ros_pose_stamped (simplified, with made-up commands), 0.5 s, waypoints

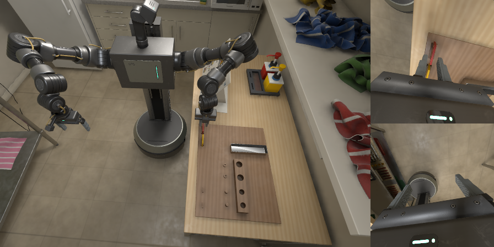R 512 -299 154, 0 0 -100, 0 -100 0, 110. L 416 361 80, 0 0 -100, 5 100 0, 24. Base. Camera 981 251 949, -55 0 -84, -2 100 2
right_pose: {position: {x: 0.5120, y: -0.2993, z: 0.1542}, orientation: {x: -1.000, y: 0.000, z: 0.000, w: 0.000}}
right_gripper: {position: 0.1100}
left_pose: {position: {x: 0.4156, y: 0.3610, z: 0.0796}, orientation: {x: -0.025, y: -1.000, z: -0.001, w: 0.002}}
left_gripper: {position: 0.0241}
base: {forward: 0.0000, left: 0.0000, turn_left: 0.000}

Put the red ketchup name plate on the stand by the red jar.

right_pose: {position: {x: 0.5119, y: -0.2991, z: 0.1542}, orientation: {x: -1.000, y: 0.000, z: 0.000, w: 0.000}}
left_pose: {position: {x: 0.4152, y: 0.3627, z: 0.0424}, orientation: {x: -0.025, y: -1.000, z: -0.001, w: 0.002}}
base: {forward: -0.0002, left: 0.0000, turn_left: 0.000}
